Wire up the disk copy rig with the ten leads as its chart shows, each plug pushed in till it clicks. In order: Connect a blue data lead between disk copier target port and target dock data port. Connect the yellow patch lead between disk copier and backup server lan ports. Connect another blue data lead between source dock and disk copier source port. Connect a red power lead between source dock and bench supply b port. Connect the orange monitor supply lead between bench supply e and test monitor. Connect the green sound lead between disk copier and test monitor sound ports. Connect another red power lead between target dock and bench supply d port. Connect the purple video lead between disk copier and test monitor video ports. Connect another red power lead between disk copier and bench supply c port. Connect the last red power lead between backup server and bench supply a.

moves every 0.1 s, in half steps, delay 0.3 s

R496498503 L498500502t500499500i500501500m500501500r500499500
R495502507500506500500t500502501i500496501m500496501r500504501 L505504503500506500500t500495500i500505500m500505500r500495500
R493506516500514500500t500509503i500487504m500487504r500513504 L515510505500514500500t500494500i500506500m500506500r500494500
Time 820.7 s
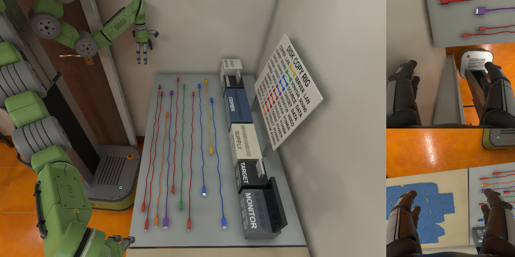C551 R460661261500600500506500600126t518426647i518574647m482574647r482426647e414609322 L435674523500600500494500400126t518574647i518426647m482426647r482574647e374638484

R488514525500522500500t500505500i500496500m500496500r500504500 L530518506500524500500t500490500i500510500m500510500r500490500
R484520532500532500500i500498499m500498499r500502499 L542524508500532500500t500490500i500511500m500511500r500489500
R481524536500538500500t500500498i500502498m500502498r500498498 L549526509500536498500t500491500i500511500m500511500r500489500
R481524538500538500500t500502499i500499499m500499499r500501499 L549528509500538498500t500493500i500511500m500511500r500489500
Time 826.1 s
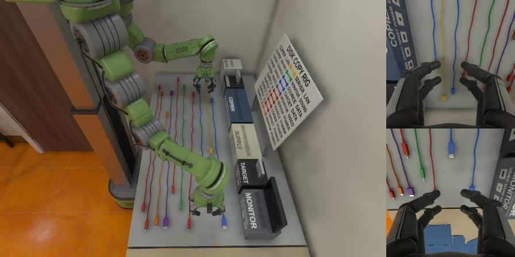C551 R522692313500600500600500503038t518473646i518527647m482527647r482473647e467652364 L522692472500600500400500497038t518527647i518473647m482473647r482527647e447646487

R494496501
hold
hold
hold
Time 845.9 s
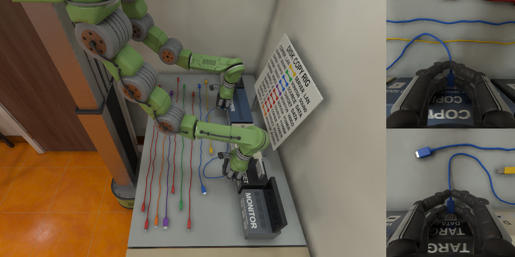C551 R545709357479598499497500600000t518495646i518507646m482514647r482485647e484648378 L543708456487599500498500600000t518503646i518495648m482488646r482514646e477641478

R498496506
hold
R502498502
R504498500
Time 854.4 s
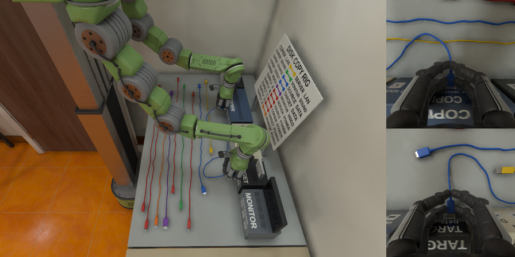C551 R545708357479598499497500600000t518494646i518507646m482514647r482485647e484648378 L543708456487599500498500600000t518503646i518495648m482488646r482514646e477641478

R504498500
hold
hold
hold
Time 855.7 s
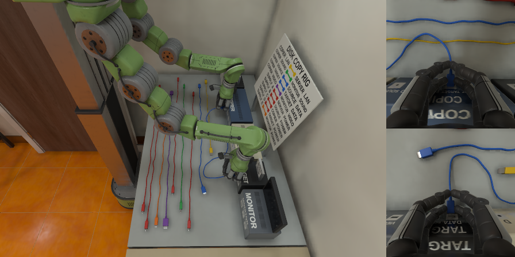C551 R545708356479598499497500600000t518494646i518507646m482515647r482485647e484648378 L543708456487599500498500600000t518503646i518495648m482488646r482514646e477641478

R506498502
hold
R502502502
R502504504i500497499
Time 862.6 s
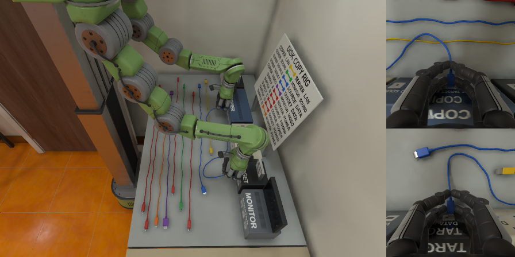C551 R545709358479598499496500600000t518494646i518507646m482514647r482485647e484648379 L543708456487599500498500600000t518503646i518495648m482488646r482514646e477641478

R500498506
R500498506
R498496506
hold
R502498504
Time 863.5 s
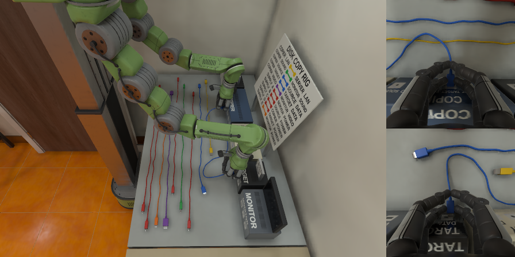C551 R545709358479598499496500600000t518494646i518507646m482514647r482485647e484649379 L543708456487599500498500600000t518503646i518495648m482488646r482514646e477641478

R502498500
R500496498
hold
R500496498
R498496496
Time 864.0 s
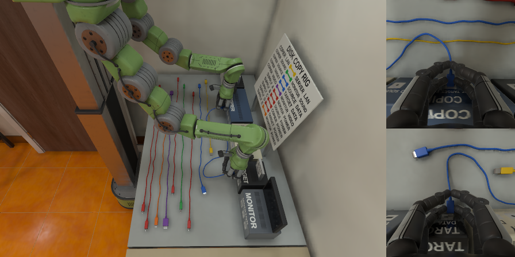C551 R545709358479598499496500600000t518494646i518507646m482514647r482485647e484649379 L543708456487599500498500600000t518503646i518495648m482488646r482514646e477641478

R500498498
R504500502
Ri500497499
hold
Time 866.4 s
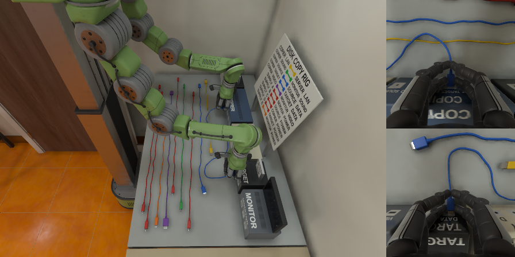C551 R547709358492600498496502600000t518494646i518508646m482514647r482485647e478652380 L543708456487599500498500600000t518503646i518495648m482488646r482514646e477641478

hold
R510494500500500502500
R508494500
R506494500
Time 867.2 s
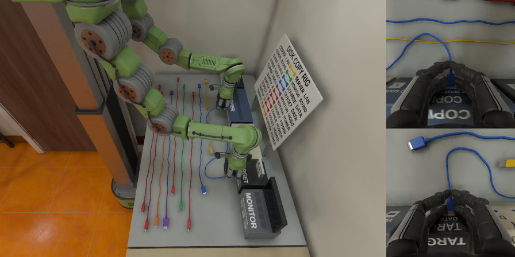C551 R547709358493600500498500600000t518494646i518508646m482514647r482485647e478652380 L543708456487599500498500600000t518503646i518495648m482488646r482514646e477641478

hold
hold
R506496502500500500500
R506496502498496500500
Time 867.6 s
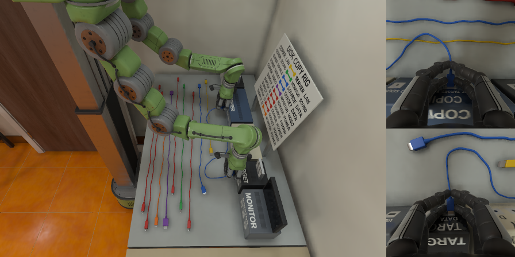C551 R547708358493600500498500600000t518494646i518508646m482514647r482485647e478652380 L543708456487599500498500600000t518503646i518495648m482488646r482514646e477641478

R508496502496494500500i500496499
R508496502496494500500
R500500502500500500500i500496498 L500500502
hold
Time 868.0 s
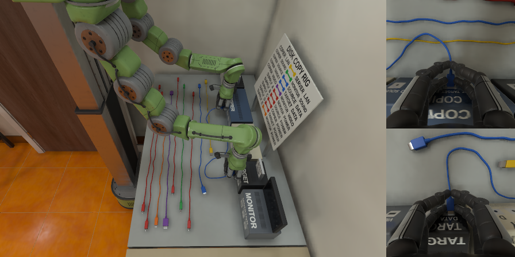C551 R547709357493600499496501600000t518494646i518508646m482514647r482485647e478652380 L543708456487599500498500600000t518503646i518495648m482488646r482514646e477641478

hold
hold
hold
R502498502 L494500502
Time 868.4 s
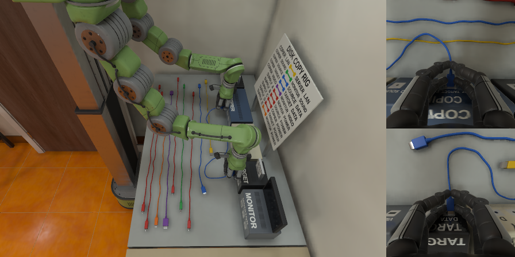C551 R547709357493600499496501600000t518494646i518507646m482514647r482485647e477652380 L543708456487599500498500600000t518503646i518495648m482488646r482514646e477641478

L488500502t500467475i500548457
Lt500477484i500537471m500537477r500463477
L488502500t500498496i500511491m500514493r500485493
Lt500514500i500489498m500496500r500503500
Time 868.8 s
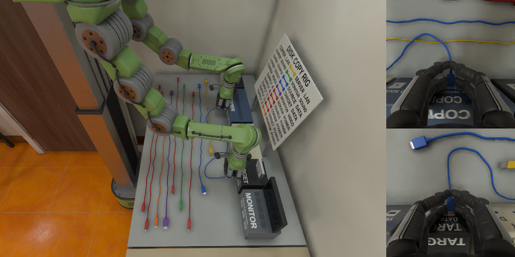C551 R547709357493600499496501600000t518494646i518507646m482514647r482485647e477652380 L543708456488599500498500600000t518503646i518495648m482488646r482514646e477641478

Lt500514501i500486500m500493501r500506501
Lm500493500
Lm500494500r500505500
L500498502m500498500r500501500
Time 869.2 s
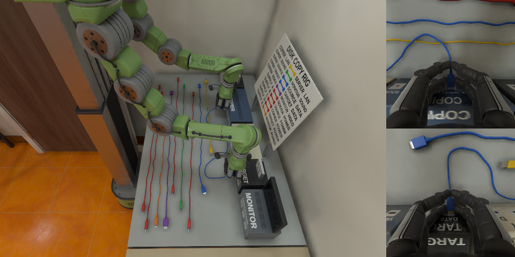C551 R547709357493600499496501600000t518494646i518507646m482514647r482485647e477652380 L542708456488599500498500600000t518507645i518495645m482486646r482515646e476642478

R500498502 L500496502t500501500
R488498502500500500500 L498486502m500501500
R476500501 L492474502t500502500i500498500m500500501r500501500
R468506501502500498500 L476466503m500499500r500501500
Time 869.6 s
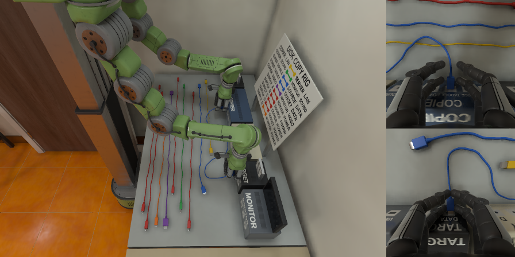C551 R547709357493600499496501600000t518494646i518507646m482514647r482485647e477652380 L541708456487599500498500600021t518518647i518482647m482480646r482520647e475642478

R468512499502500496500 L456468507t500503500i500497500m500498500r500502500
R472522497502502496500 L442478508r500502500
R478528495500502496500 L438488510t500502500i500498500m500498500r500502500
R486526498500500496500 L450496508i500498500r500502500
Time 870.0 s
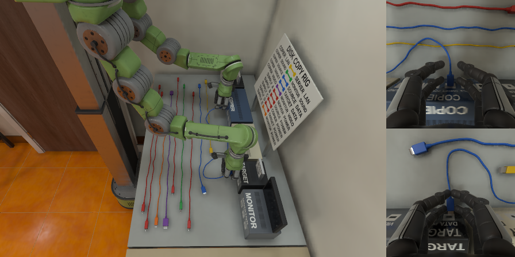C551 R543709357494600499496501600000t518494646i518507646m482514647r482485647e473654381 L540704456488599500498500600024t518520647i518480647m482480647r482520647e473641479

R492522500 L466500505t500501500
R498512500 L482500503
hold
hold
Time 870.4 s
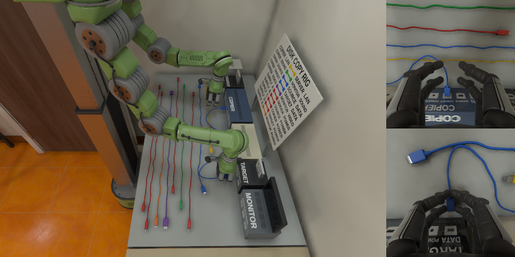C551 R539715356497600500497500600000t518494646i518507646m482514647r482485647e468656381 L527701458488599499498500600029t518523647i518478647m482478647r482522647e461643482

hold
hold
hold
R496498502
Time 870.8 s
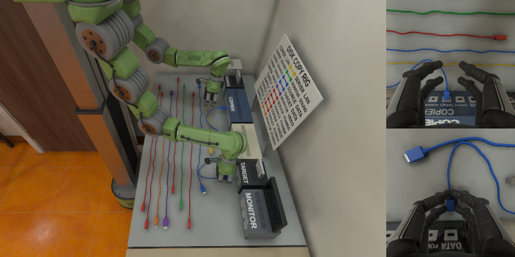C551 R539716356497600500497500600000t518494646i518507646m482514647r482485647e468656381 L526701458487599500498500600030t518523647i518477647m482478647r482523647e460643482

hold
R496498500
Ri500497499
hold
hold
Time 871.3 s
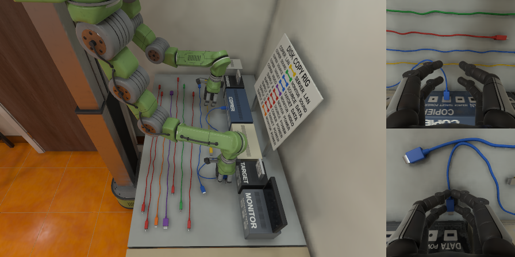C551 R539716356497600500497500600000t518494646i518507646m482514647r482485647e467656382 L526701458487599500498500600030t518523647i518477647m482478647r482523647e460643482

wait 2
Rt500498499i500501499m500496498r500504498
Rt500488500i500510500m500502499r500499499
Rt500482501i500516501m500506500r500495500
Rt500484501i500515501m500507500r500494500
Rt500492500
Ri500503500
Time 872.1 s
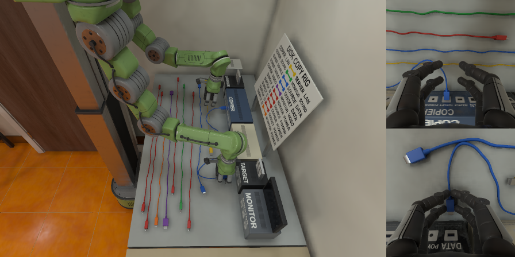C551 R539716356497600500497500600007t518488646i518512646m482515646r482484646e467656381 L526701458487599500498500600030t518523647i518477647m482478647r482523647e460643482

Rt500501500m500501500r500499500
Ri500499500
hold
Rt500501500i500499500
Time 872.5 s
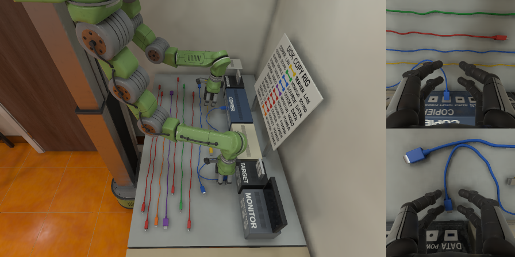C551 R539716356497600500497500600030t518477646i518523647m482521647r482479647e467656381 L526701458487599500498500600030t518523647i518477647m482478647r482523647e460643482

Ri500499500
R498496502t500499500i500501500m500501500r500499500
R498486502t500500501i500500499
R498474502t500498500i500502500m500503500r500497500
R494464502
R488460500
R488460500t500498500i500502500m500502500r500498500
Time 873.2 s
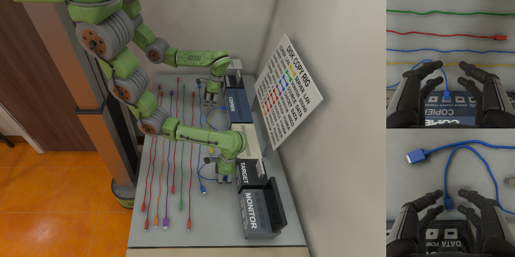C551 R539714356497600500497500600029t518477647i518523646m482522647r482478647e467656382 L526701458487599500498500600030t518523647i518477647m482478647r482523647e460643482

R488466502
R492478502
hold
hold
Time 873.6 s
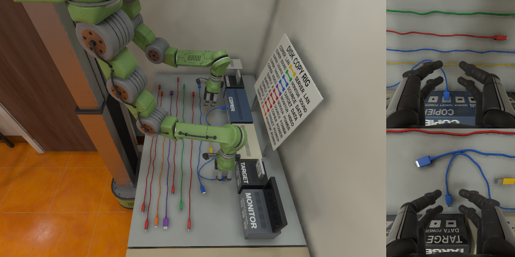C551 R537707356498600500497500600033t518475646i518524647m482525647r482475647e466656382 L526701458487599500498500600030t518523647i518477647m482478647r482523647e460643482

hold
hold
R498512496500494500500t500502500i500498500m500497500r500502500
R498526492500486500500t500503499i500495499m500495499r500505499
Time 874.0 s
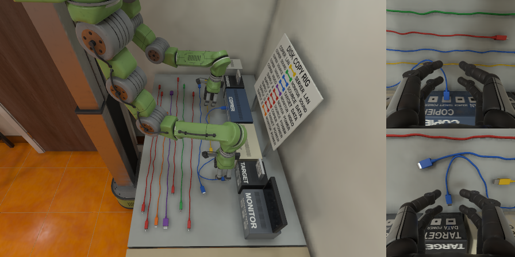C551 R536705356497600500497500600034t518475647i518525647m482525647r482475647e466656382 L526701458487599500498500600030t518523647i518477647m482478647r482523647e461643482

R496534490500484500500t500513496i500481494m500481494r500519494
R496534492500486498500t500501500i500499500m500498500r500502500
R498530494t500510498i500487496m500486496r500514496
R498524500t500496502i500507503m500507503r500493503
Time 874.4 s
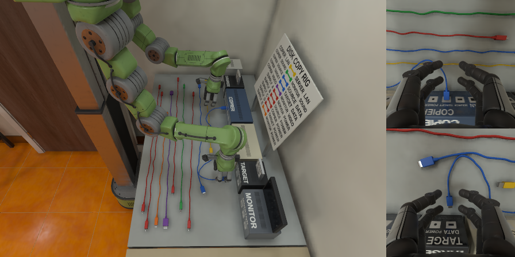C551 R536709355497600500490500600029t518477646i518523646m482522646r482477646e466656381 L526701458487599500498500600030t518523647i518477647m482478647r482523647e460643482

R498520502
R498518502
hold
R498502500
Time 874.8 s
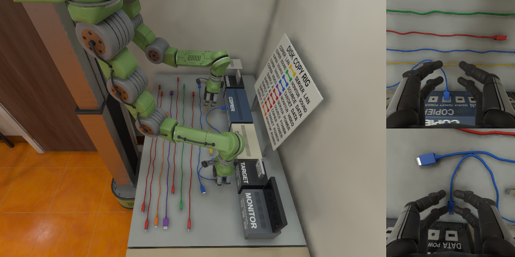C551 R536716354497600500486500599020t518481646i518517646m482517646r482483646e466656381 L526701458487599500498500600030t518523647i518477647m482478647r482523647e460643482

Rm500501500
Rt500502500i500497500m500497500r500503500
Rt500504500i500495500m500495500r500505500
hold
Rt500504500i500495500m500495500r500505500
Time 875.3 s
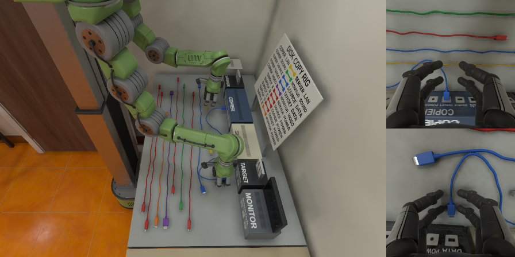C551 R536717354498600500486500599025t518479646i518521647m482520647r482480647e465656381 L526701458487599500498500600030t518523647i518477647m482478647r482523647e460643482

R498500502t500504500i500495500m500495500r500505500
Rt500504500i500495500m500495500r500505500
Rt500504501i500495500m500499500r500500499
Rt500504500i500495500r500500499
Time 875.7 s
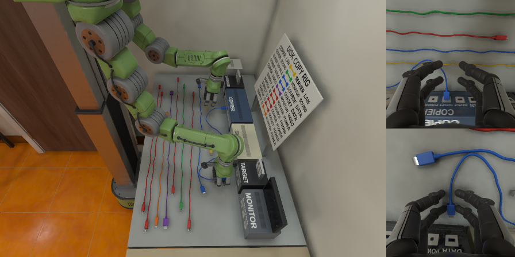C551 R536717354498600500486500599015t518484646i518515647m482516647r482484647e465656381 L526701458487599500498500600030t518523647i518477647m482478647r482523647e460643482

Rt500505500i500495500m500500499
Rt500505500i500495500
Rt500505500i500495500
R498500500t500505500i500495500
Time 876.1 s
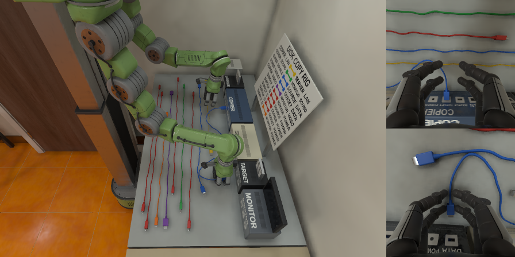C551 R536717354498600500486500599003t518490647i518509647m482515647r482484647e465656381 L526701458487599500498500600030t518523647i518477647m482478647r482523647e461643482

Rt500506500i500494500
Rt500506499i500493499
Rt500503498i500496498m500498499r500502499
Rt500517491i500476487m500478491r500521491
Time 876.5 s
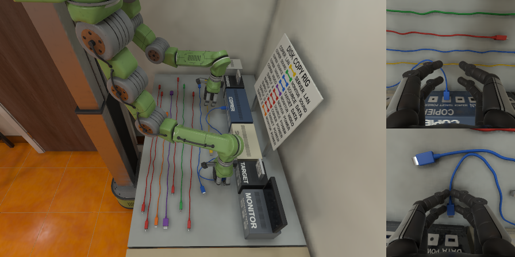C551 R536717354498600500486500599000t518493647i518507648m482516647r482484646e465656381 L526701458487599500498500600030t518523647i518477647m482478647r482523647e461643482

Rt500529481i500460471m500462477r500538478
Rt500536473i500452457m500453465r500547466
Rt500534474m500455466
Ri500453458r500545467
